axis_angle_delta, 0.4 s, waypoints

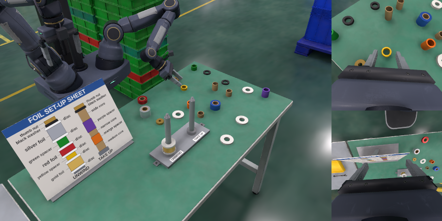R 372 -245 1215, 0 0 -100, 0 100 0, 110. L 447 303 852, 56 43 -71, 60 -80 0, 52. Base. Camera 1282 -653 1699, -54 55 -64, 73 68 -4

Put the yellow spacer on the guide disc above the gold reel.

right position: 0.0 0.0 0.0
left position: 2.0 1.4 -3.3; rotation: -0.69 -0.15 0.71 0.4
base: 0.0 0.0 0.0
